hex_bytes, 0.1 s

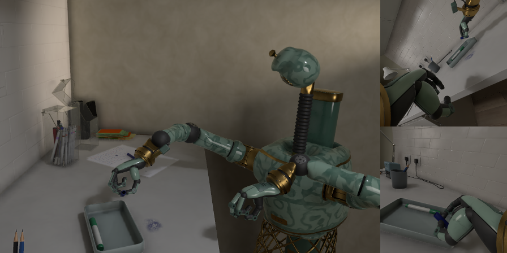R -161 435 841, 1 80 -60, -97 -14 -20, 2, tips 15 27 90, 15 47 92, 6 38 53. L 146 439 750, -31 94 -14, 86 34 37, 10, tips 14 -23 91, 15 -56 91, 5 -36 62. Camera 502, 1 27 96, 100 -5 0

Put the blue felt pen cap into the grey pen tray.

7E488384481B873820FFF800800800800800800800800800800800800800800800DE5800800800800800800800800800
